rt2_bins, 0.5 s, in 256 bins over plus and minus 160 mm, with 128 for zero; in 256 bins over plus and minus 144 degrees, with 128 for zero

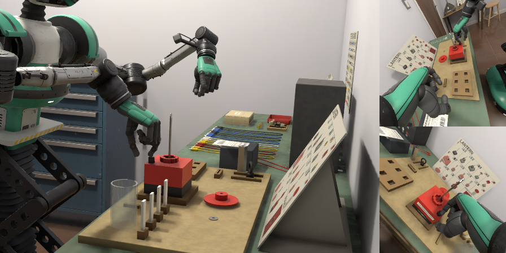R 415 -87 138, 2 0 -100, 97 25 2, 10, tips 15 28 124, 15 63 124, 6 44 74, -10 40 66, -21 39 59. L 464 283 237, -15 -8 -99, -46 89 0, 16, tips 17 -25 107, 17 -69 108, 6 -44 74, -10 -40 66, -21 -39 60. Base. Camera 800 -1215 438, -23 95 -19, 97 24 4

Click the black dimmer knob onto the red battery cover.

0 128 128 139 128 128 128 219 128 128 128 128 131 128 128 128 128 128 128 128 128 128 128 128 128 128 128 128 128 211 128 128 128 128 128 128 128 128 128 128 128 128 128 128 128 128 128 128
